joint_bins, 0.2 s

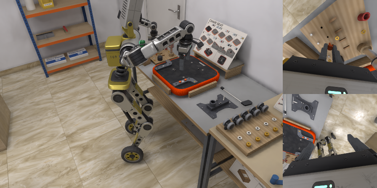R joints 153 57 -128 89 -59 108 -132, 392 -360 440, 0 0 -100, -38 -93 0, 110. L joints 72 115 -96 117 86 -66 -102, 211 510 103, 1 0 -100, 97 -25 1, 16. Torso joints 392. Base. Camera 245 -1496 1127, -8 78 -62, 100 4 -7

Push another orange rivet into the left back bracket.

128 128 128 127 128 128 128 255 133 126 151 141 135 101 172 0 128 128 128 128
